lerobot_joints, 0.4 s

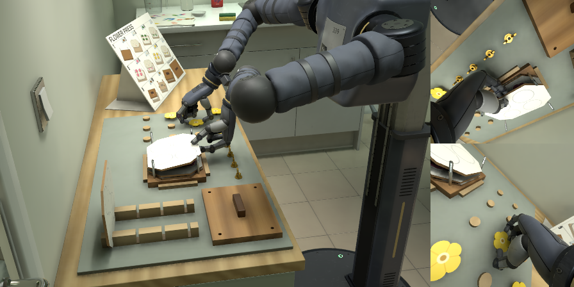R joints 64 70 -94 127 28 -58 74, 451 -259 15, 0 0 -100, 100 5 0, 27, tips 16 17 107, 16 76 108, 6 43 74, -10 40 66, -21 39 59. L joints 80 12 -105 114 43 -88 -71, 476 -8 69, 93 1 -36, 36 1 93, 4, tips 14 -37 124, 24 -55 126, 6 -57 126, -10 -43 56, -22 -42 51. Torso joints 706. Base. Camera 594 1087 635, -13 -88 -46, -99 17 -3
{"right_j1.pos": 63.6, "right_j2.pos": 69.9, "right_j3.pos": -93.6, "right_j4.pos": 126.7, "right_j5.pos": 27.7, "right_j6.pos": -57.7, "right_j7.pos": 74.3, "right_grip.pos": 29, "right_thumb_x.pos": 16.1, "right_thumb_y.pos": 17.5, "right_thumb_z.pos": 107.0, "right_index_x.pos": 16.1, "right_index_y.pos": 76.2, "right_index_z.pos": 107.9, "right_middle_x.pos": 6.2, "right_middle_y.pos": 43.5, "right_middle_z.pos": 74.1, "right_ring_x.pos": -10.0, "right_ring_y.pos": 40.5, "right_ring_z.pos": 65.9, "right_little_x.pos": -21.3, "right_little_y.pos": 39.3, "right_little_z.pos": 59.3, "left_j1.pos": 79.6, "left_j2.pos": 12.1, "left_j3.pos": -104.8, "left_j4.pos": 113.8, "left_j5.pos": 43.1, "left_j6.pos": -87.9, "left_j7.pos": -71.1, "left_grip.pos": 4, "left_thumb_x.pos": 13.9, "left_thumb_y.pos": -37.2, "left_thumb_z.pos": 124.4, "left_index_x.pos": 23.8, "left_index_y.pos": -54.9, "left_index_z.pos": 126.0, "left_middle_x.pos": 6.0, "left_middle_y.pos": -57.0, "left_middle_z.pos": 126.3, "left_ring_x.pos": -10.4, "left_ring_y.pos": -43.2, "left_ring_z.pos": 56.0, "left_little_x.pos": -22.0, "left_little_y.pos": -42.2, "left_little_z.pos": 50.9, "t1.pos": 706.4, "forward.pos": 0.0, "left.pos": 0.0, "turn_left.pos": 0.0}

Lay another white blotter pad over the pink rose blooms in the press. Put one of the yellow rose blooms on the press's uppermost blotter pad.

{"right_j1.pos": 63.6, "right_j2.pos": 69.8, "right_j3.pos": -93.6, "right_j4.pos": 126.7, "right_j5.pos": 27.7, "right_j6.pos": -57.7, "right_j7.pos": 74.3, "right_grip.pos": 25, "right_thumb_x.pos": 16.1, "right_thumb_y.pos": 19.5, "right_thumb_z.pos": 106.7, "right_index_x.pos": 16.1, "right_index_y.pos": 73.6, "right_index_z.pos": 106.9, "right_middle_x.pos": 6.2, "right_middle_y.pos": 43.5, "right_middle_z.pos": 71.6, "right_ring_x.pos": -10.0, "right_ring_y.pos": 40.5, "right_ring_z.pos": 63.4, "right_little_x.pos": -21.3, "right_little_y.pos": 39.3, "right_little_z.pos": 56.3, "left_j1.pos": 79.6, "left_j2.pos": 12.1, "left_j3.pos": -104.8, "left_j4.pos": 113.7, "left_j5.pos": 43.1, "left_j6.pos": -87.8, "left_j7.pos": -71.2, "left_grip.pos": 16, "left_thumb_x.pos": 14.9, "left_thumb_y.pos": -32.7, "left_thumb_z.pos": 124.3, "left_index_x.pos": 23.8, "left_index_y.pos": -62.2, "left_index_z.pos": 125.5, "left_middle_x.pos": 6.0, "left_middle_y.pos": -62.5, "left_middle_z.pos": 125.7, "left_ring_x.pos": -10.3, "left_ring_y.pos": -42.6, "left_ring_z.pos": 60.2, "left_little_x.pos": -21.5, "left_little_y.pos": -40.6, "left_little_z.pos": 55.0, "t1.pos": 706.4, "forward.pos": 0.0, "left.pos": 0.0, "turn_left.pos": 0.0}
